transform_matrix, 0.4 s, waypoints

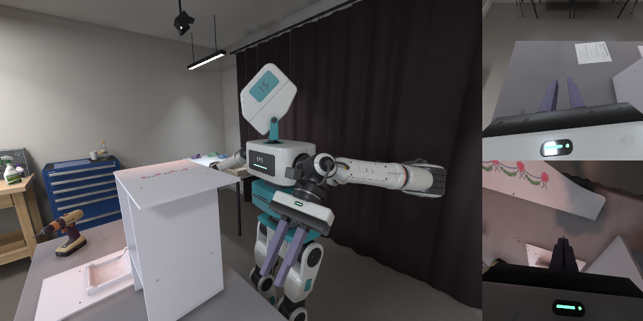R 486 -302 100, 41 -6 -91, -21 96 -16, 2. L 459 471 384, 65 13 -75, 28 -96 8, 24. Base. Camera 683 744 703, -49 -84 -22, -86 51 -3
right matrix: -0.889 -0.210 0.406 0.486 -0.257 0.964 -0.063 -0.302 -0.379 -0.161 -0.912 0.100; gripper: 0.002
left matrix: 0.708 0.280 0.649 0.459 0.262 -0.957 0.126 0.471 0.656 0.081 -0.751 0.384; gripper: 0.024
base: 0.000 0.000 0.000

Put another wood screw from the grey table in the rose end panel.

right gripper: 0.000
left matrix: 0.548 0.692 0.470 0.409 0.687 -0.693 0.219 0.564 0.477 0.203 -0.855 0.305
